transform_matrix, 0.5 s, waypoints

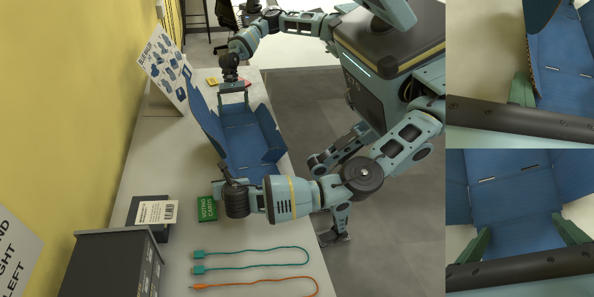R 539 -213 818, 0 52 -85, 100 0 0, 106. L 652 181 827, -2 -83 -56, -100 2 1, 0. Base. Camera 748 733 1527, -11 -70 -70, -98 18 -3
right matrix: 0.001 1.000 0.002 0.539 0.852 -0.002 0.523 -0.213 0.523 0.001 -0.852 0.818; gripper: 0.106
left matrix: -0.004 -1.000 -0.017 0.652 -0.559 0.016 -0.829 0.181 0.829 0.006 -0.559 0.827; gripper: 0.000
base: 0.000 0.000 0.000

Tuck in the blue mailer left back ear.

right matrix: -0.001 1.000 0.000 0.537 0.865 0.001 0.502 -0.215 0.502 0.001 -0.865 0.793
left matrix: 0.091 -0.989 0.115 0.604 -0.557 -0.146 -0.817 0.169 0.825 0.010 -0.565 0.847
